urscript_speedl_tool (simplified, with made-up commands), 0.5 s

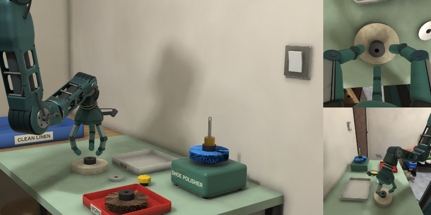R -238 407 1491, 0 100 0, -2 0 -100, 57, tips 0 -37 152, 32 18 152, -32 18 152. Base. Camera 479, 0 17 99, 100 -1 0

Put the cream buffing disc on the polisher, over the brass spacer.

speedl(in_tool([0.001, -0.001, 0.049, 0.00, 0.00, 0.00]), a=5)
rq_move(178)
set_thumb([0.000, 0.013, 0.000])
set_index([-0.012, -0.006, 0.000])
set_middle([0.014, -0.008, 0.000])
set_base([0.000, 0.000, 0.000])
